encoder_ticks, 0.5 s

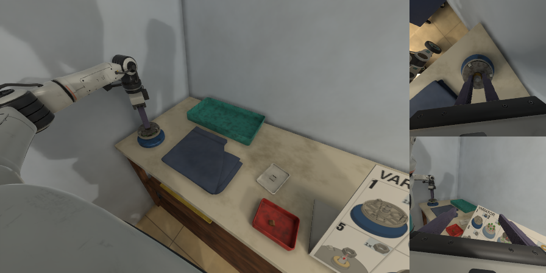R joints 166 28 77 133 -130 -112 2, 208 -379 349, 84 53 -13, 53 -85 2, 128. L joints 76 64 -72 67 -97 92 144, 502 519 103, 0 0 -100, 61 79 0, 27. Torso joints 356. Base. Head 26 44. Camera 144 36 529, 65 31 -69, 44 -90 0
3933,2371,2921,3560,568,771,2069,128,2918,2775,1224,2814,939,3100,3691,27,356,0,0,2048,2343,2548

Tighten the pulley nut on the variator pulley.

3933,2371,2921,3560,568,771,2069,128,2917,2775,1225,2814,939,3101,3710,7,356,0,0,2048,2343,2548
